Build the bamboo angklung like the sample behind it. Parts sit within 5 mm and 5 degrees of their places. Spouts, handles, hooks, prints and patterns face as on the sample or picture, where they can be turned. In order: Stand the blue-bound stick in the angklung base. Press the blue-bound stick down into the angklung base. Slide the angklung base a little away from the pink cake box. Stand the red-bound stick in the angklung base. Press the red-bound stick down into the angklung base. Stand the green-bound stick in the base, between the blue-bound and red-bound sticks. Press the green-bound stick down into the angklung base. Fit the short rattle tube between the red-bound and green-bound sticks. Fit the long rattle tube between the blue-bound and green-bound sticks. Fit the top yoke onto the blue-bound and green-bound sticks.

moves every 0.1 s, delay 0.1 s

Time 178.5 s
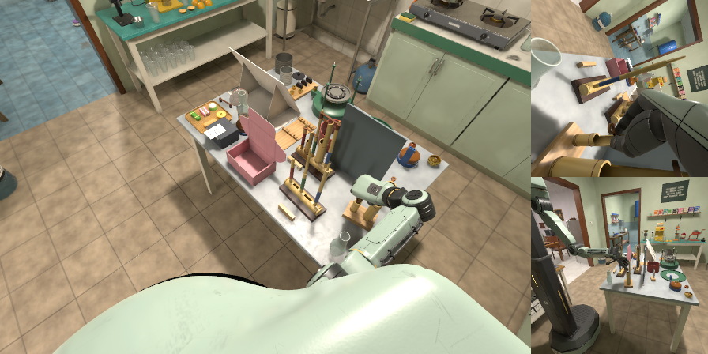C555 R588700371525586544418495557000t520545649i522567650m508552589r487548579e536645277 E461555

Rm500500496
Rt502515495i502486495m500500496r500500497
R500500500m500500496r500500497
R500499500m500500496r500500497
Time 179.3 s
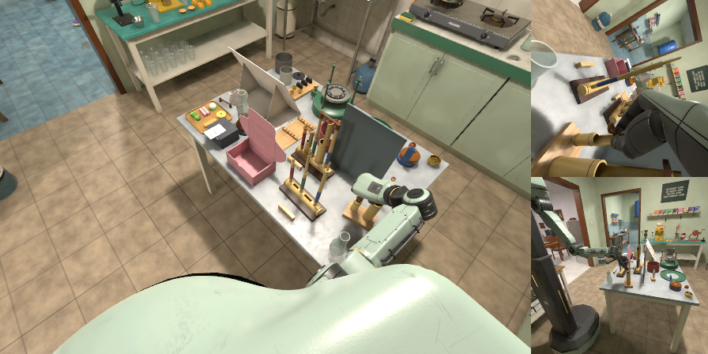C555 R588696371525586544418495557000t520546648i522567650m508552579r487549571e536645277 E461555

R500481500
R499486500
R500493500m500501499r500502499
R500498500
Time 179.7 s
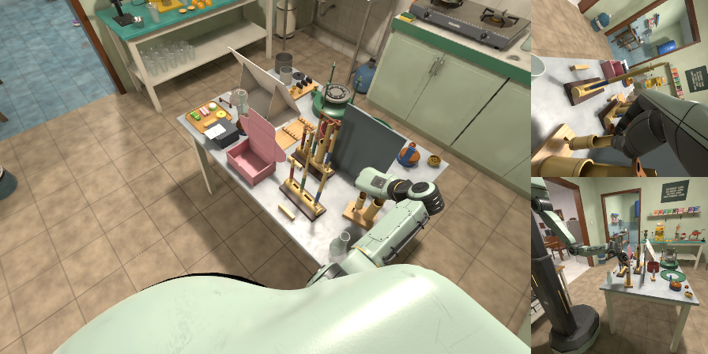C555 R588690371525586544418495557000t519546648i522567650m508553576r487551568e536644277 E461555

hold
hold
hold
hold
hold
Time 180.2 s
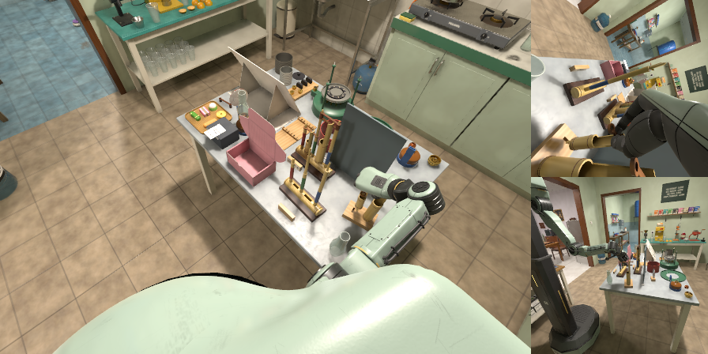C555 R588690371525586544418495557000t519546648i522567650m508554576r487552568e536644277 E461555

R498498502500503501500
R495495504501506501500
R491493507501510500500
R489490511500513499500
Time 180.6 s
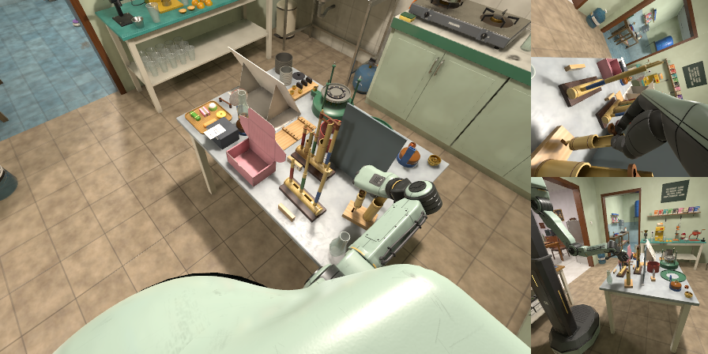C555 R586688372528586542424494564000t519546648i522567650m508554576r487552568e532647276 E461555

R486488513501516499500
R485486514501517500500
R485486514501518500500
R485486514502518499500
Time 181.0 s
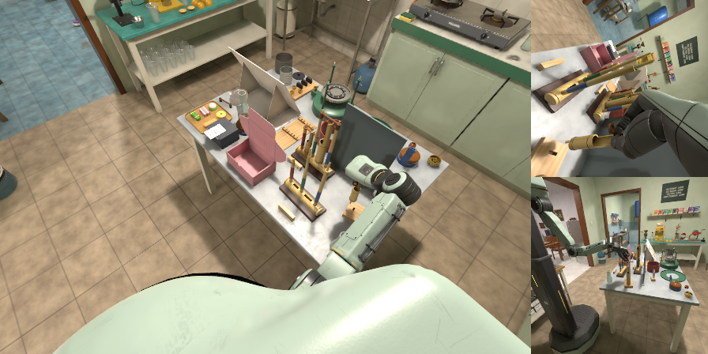C555 R581682378538586533442494581000t519546648i522567650m508554576r487552568e524651275 E461555

R485486514502518499500
R485486514501518500500
R485486515501518500500
R485487515501518499500
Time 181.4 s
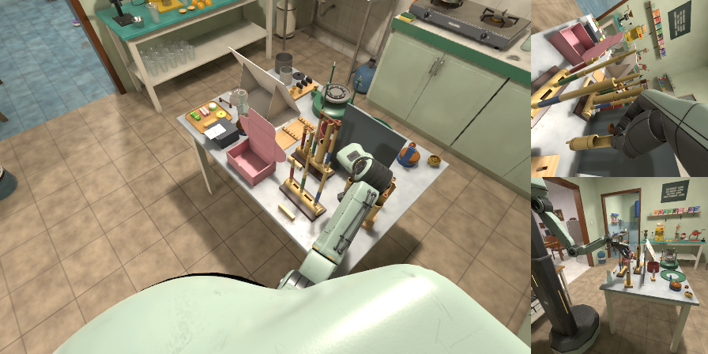C555 R575676384546586523467493594000t519546648i522567650m508554576r487552568e516653276 E461555

R485486515501518499500
R485486515501518500500
R485486515502518500500
R486486514502517499500
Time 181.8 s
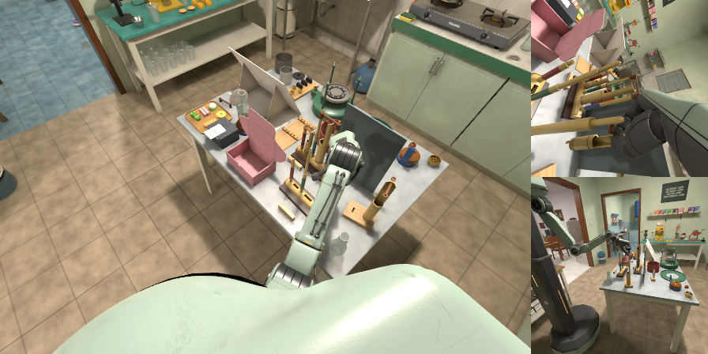C555 R568670390551585511494491599000t519546648i522567650m508554576r487552568e511652281 E461555

R486486515501517499500
R486486515501518500500t504514496
R486486515501518500500
R486487515501518500500
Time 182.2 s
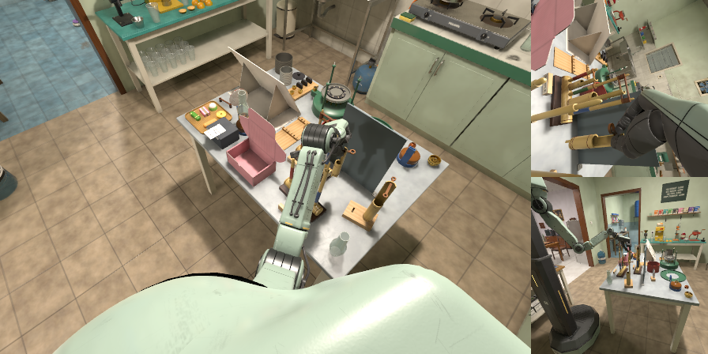C555 R562664396553585498521489597000t520546648i522567650m508554576r487552568e507648290 E461555

R486486515501518499500
R486485515501518499500
R486486515501518500500
R486486515501518500500
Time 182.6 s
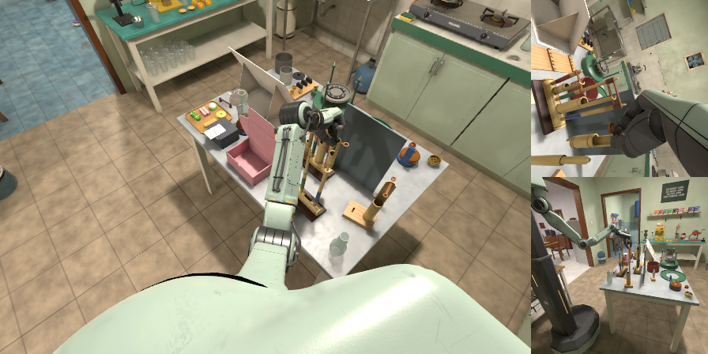C555 R556658402551585485547487587000t520546648i522567650m508554576r487552568e503640302 E461555

R487486515500518500500
R487486515500518500500
R487486515501518500500
R486486514501517500500
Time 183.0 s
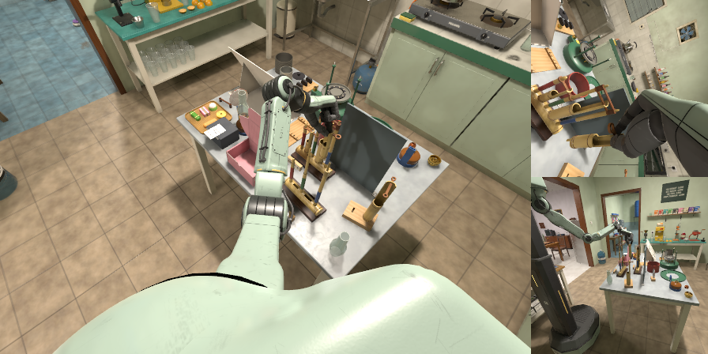C555 R550652408545585472569487571000t520546648i522567650m508554576r487552568e499627317 E461555

R484491509501515500500
R482497503501512499500
R484503497500507499500
R487506493500503500500
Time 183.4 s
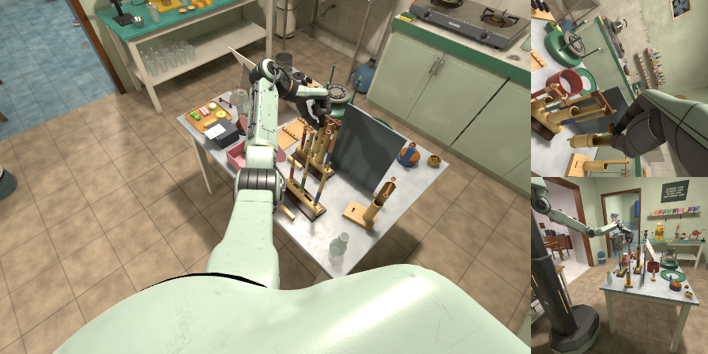C555 R543650410540585465581485557000t520546648i522567650m508554576r487552568e494618324 E461555

R493506494
hold
hold
hold
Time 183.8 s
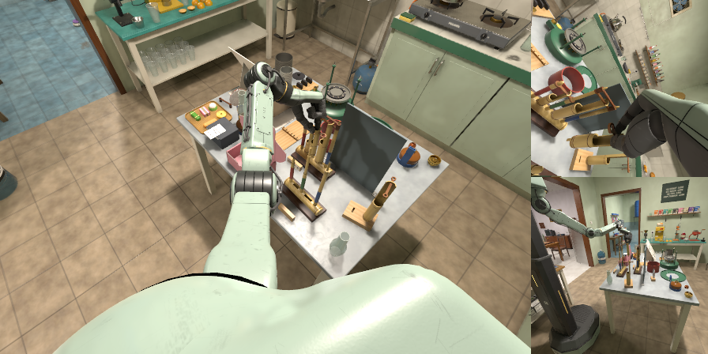C555 R541652408539585465581485556000t520546648i522567650m508554576r487552568e494619323 E461555

hold
hold
hold
R497500496499498501500
R493500493499496501500
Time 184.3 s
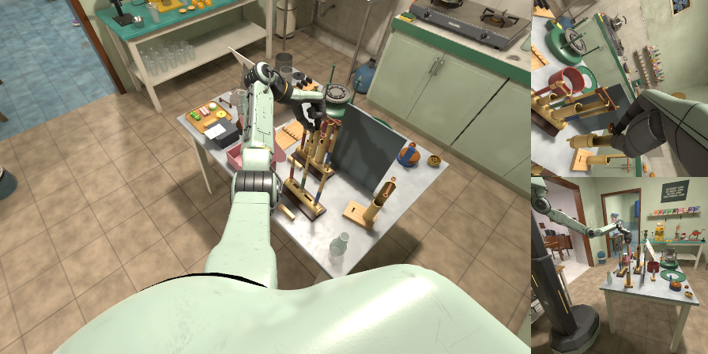C555 R541652408539585465581486557000t520546648i522567650m508554576r487552568e494620322 E461555

R491501491499496501500
R489501489499496501500
R488502489499497501500
R488502489
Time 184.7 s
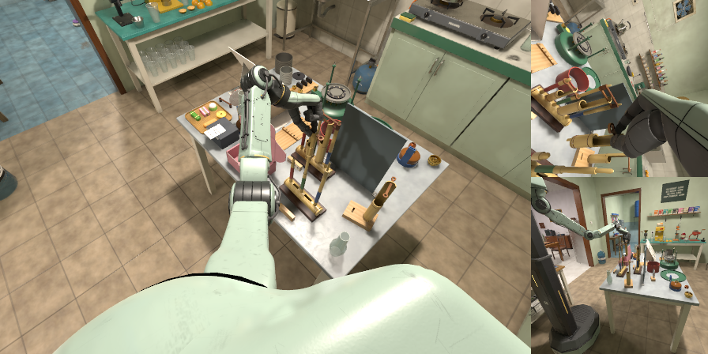C555 R537652404540585467578488562000t520546648i522567650m508554576r487552568e492627317 E461555

R488502490
R487503490
R489503492
R492504493
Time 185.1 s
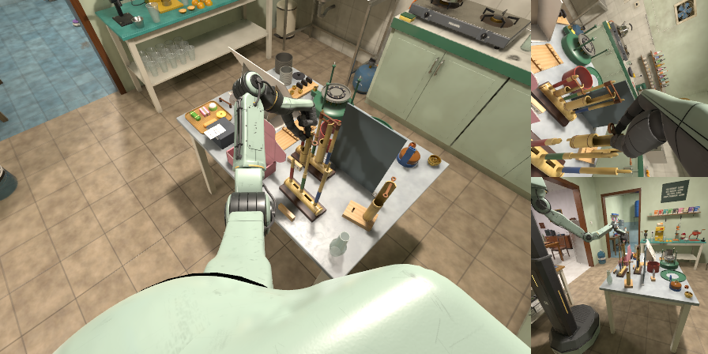C555 R531653400540585467577488562000t520546648i522567650m508554576r487552568e489630314 E461555

R496505496
R499506499
R500508500
R500510500
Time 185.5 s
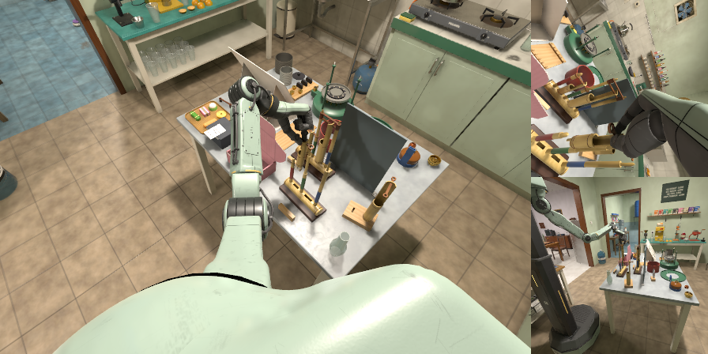C555 R530656398540585466577488562000t520546648i522567650m508554576r487552568e489632313 E461555

R500513500
R500516500
R500516500
R500514500
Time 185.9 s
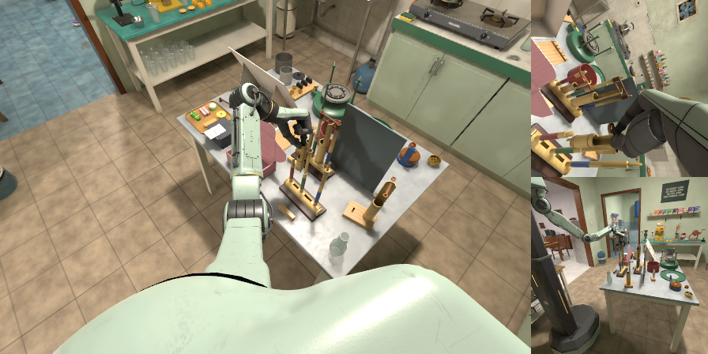C555 R530662398540585466578488562000t520546648i522567650m508554576r487552568e489633312 E461555

R500510500
R500505500
R500502500
R500502500
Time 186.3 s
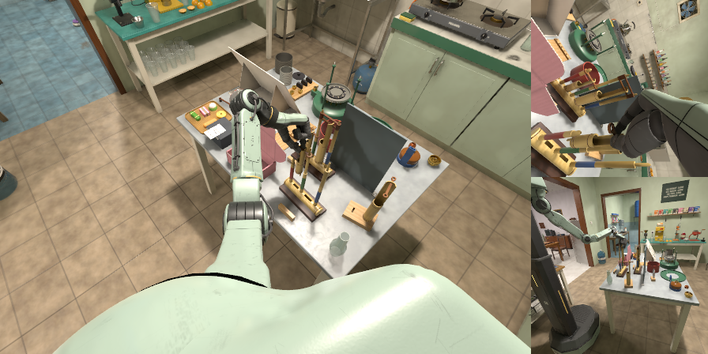C555 R530666398540585466577488562000t520546648i522567650m508554576r487552568e489633311 E461555

R500503500
hold
R499501500
hold
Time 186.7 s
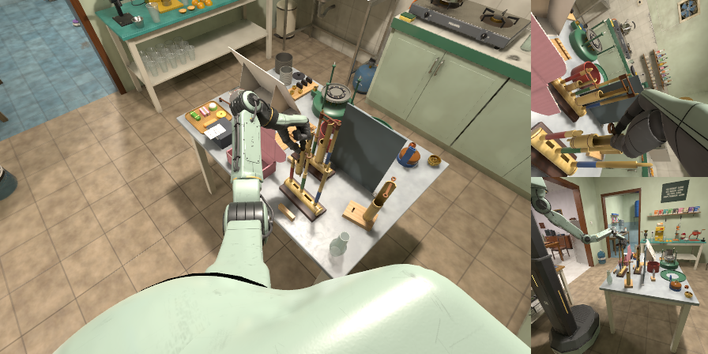C555 R530667398540585466578488562000t520546648i522567650m508554576r487552568e489633311 E461555

hold
hold
hold
hold
hold
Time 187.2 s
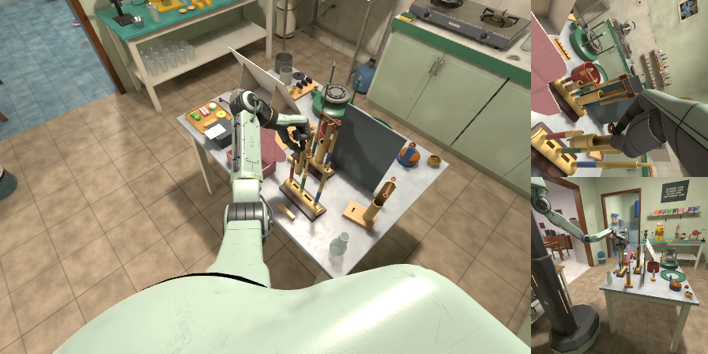C555 R530667398540585466577488562000t520546648i522567650m508554576r487552568e489633311 E461555

R500506499
R500513499
R500519500
R500522500
